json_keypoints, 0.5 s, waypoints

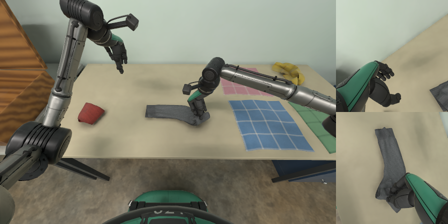R 453 -137 839, -44 -30 -85, 70 48 -53, 0, tips 15 39 125, 21 53 127, 2 49 125, -13 47 122, -28 49 109. L 585 182 1005, 0 1 -100, -100 -6 0, 51, tips 15 -14 124, 21 -79 125, 4 -80 125, -12 -80 121, -27 -82 109. Base. Head 0 45. Camera 136 0 1284, 61 0 -79, 0 -100 0
{"right": {"points": [505.3, -100.4, 940.9, 445.9, -141.7, 844.6, 459.8, -132.1, 834.0], "thumb": [15.2, 38.9, 125.3], "index": [21.3, 53.4, 126.5], "middle": [1.7, 49.3, 124.8], "ring": [-12.9, 46.8, 121.9], "little": [-27.7, 48.6, 109.3]}, "left": {"points": [585.1, 181.3, 1125.1, 549.3, 179.7, 1005.3, 619.8, 184.1, 1005.0], "thumb": [15.4, -13.9, 124.3], "index": [21.0, -79.3, 125.1], "middle": [3.9, -79.9, 125.3], "ring": [-12.5, -79.8, 121.4], "little": [-27.3, -81.8, 109.4]}, "base": [0.0, 0.0, 0.000], "head": [0.001, 0.786]}

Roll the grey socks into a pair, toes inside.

{"right": {"points": [526.1, -81.6, 935.2, 457.4, -133.8, 851.2, 469.5, -124.8, 838.1], "thumb": [22.2, 86.7, 96.2], "index": [18.4, 24.2, 112.0], "middle": [5.5, 37.2, 117.9], "ring": [-12.8, 47.5, 121.7], "little": [-27.5, 49.4, 109.2]}, "left": {"thumb": [15.2, -13.5, 124.4], "index": [21.1, -79.8, 125.4], "middle": [4.0, -80.6, 124.9], "little": [-27.2, -82.0, 109.3]}, "base": [0.0, -0.1, 0.000]}
